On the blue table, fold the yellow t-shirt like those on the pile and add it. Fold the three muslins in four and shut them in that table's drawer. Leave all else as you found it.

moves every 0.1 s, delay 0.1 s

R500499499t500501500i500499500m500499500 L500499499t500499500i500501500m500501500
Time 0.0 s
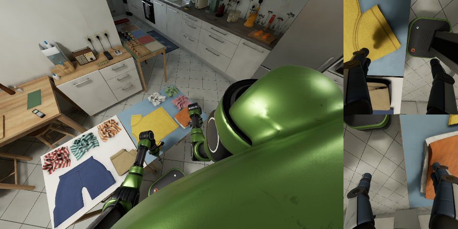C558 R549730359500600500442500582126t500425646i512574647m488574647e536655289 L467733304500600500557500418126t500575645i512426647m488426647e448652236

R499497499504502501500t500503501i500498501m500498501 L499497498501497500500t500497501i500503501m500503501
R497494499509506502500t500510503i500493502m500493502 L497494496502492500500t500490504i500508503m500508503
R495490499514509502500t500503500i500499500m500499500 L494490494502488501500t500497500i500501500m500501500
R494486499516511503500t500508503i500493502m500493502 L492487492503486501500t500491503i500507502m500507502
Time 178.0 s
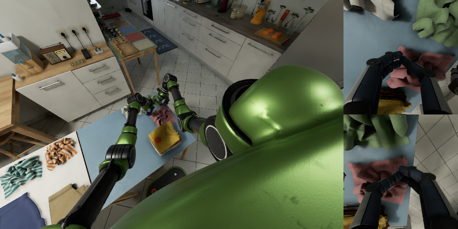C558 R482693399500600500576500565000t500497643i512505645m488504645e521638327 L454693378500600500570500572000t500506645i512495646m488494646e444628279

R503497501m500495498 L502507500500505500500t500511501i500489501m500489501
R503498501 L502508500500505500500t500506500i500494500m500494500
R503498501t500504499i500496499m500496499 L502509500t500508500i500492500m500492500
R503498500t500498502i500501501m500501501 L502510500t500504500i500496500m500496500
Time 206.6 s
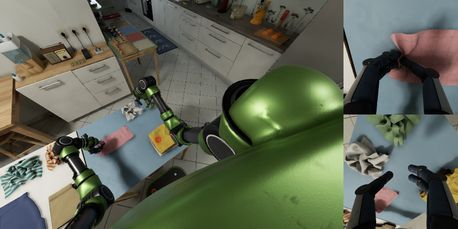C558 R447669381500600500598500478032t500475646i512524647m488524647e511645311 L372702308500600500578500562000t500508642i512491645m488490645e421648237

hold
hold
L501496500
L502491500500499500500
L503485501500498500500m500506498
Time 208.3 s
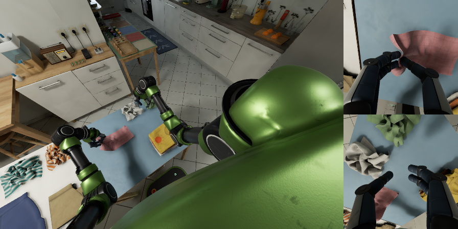C558 R447669381500600500598500478032t500475646i512524647m488524647e511645311 L380684314494600496573508568000t500507642i512492645m488491645e424648240

L504496502
hold
hold
L501499499
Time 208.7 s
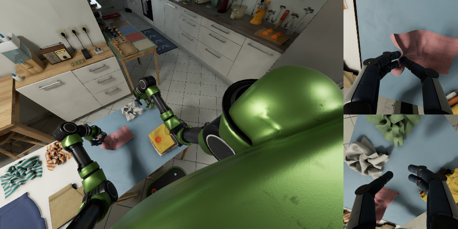C558 R447669381500600500598500478032t500475646i512524647m488524647e511645311 L381682315492599493572510568000t500507642i512492645m488491645e424648241

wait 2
L505498502499500502500
L508496505497500504500
L513495509496501506500
L517493512495501506500
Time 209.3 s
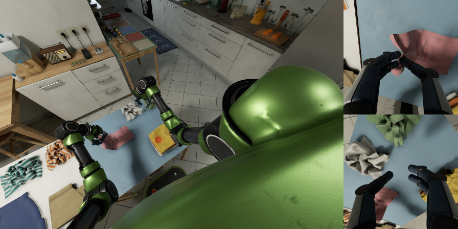C558 R447669381500600500598500478032t500475646i512524647m488524647e511645311 L383682316489599492572513568000t500507642i512492645m488491645e425648242

L519493514495501506500
L520493515495501506500
L521494515496501506500
L521495515496501506500
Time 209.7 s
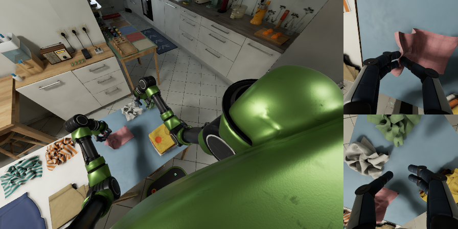C558 R447669381500600500598500478032t500475646i512524647m488524647e511645311 L388680321482597486571522566000t500507642i512492645m488491645e427647245

L521498514495501506500
L521501514495501506500
L520504514494501506500
L520506514494501507500
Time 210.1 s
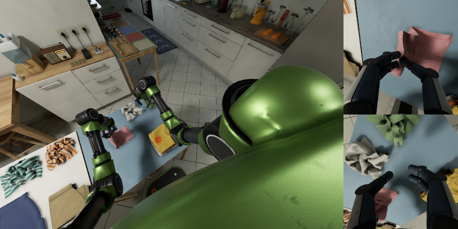C558 R447669381500600500598500478032t500475646i512524647m488524647e511645311 L395679326475595481570531564000t500507642i512492645m488491645e430646249

L520508514494501507500
L520510514494502507500
L519511513494502507500
L518512512494501507500
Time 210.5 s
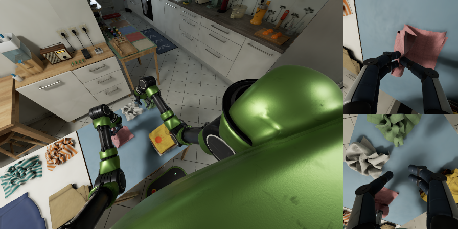C558 R447669381500600500598500478032t500475646i512524647m488524647e511645311 L401682331468591474568541560000t500507642i512492645m488491645e433644253

L517514511495501506500
L515515511496501504500
L514517511497501504500
L514518510497502503500
